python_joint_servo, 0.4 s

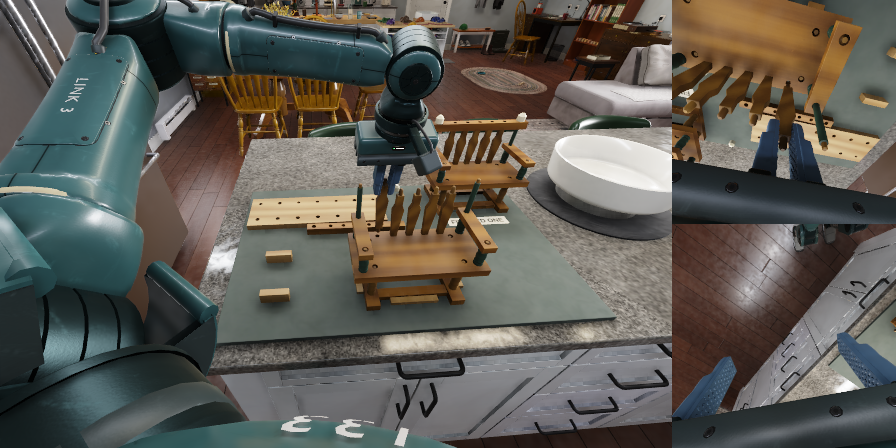R joints 155 63 -117 103 -55 115 -139, 337 -333 407, 0 0 -100, 0 100 0, 110. L joints 120 43 -113 104 95 -85 97, 487 228 223, 20 16 -97, -64 77 0, 12. Torso joints 484. Base. Head 36 41. Camera 98 50 501, 61 44 -65, 59 -81 0
right.servo_j([2.705, 1.096, -2.041, 1.796, -0.957, 2.004, -2.424])
right.gripper.move(0.110)
left.servo_j([2.091, 0.758, -1.971, 1.819, 1.664, -1.486, 1.687])
left.gripper.move(0.012)
torso.move(0.484)
base.move(0.000, 0.000, 0.000)
head.move(0.626, 0.714)

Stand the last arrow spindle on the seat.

left.servo_j([2.080, 0.758, -1.975, 1.819, 1.654, -1.478, 1.698])
left.gripper.move(0.000)
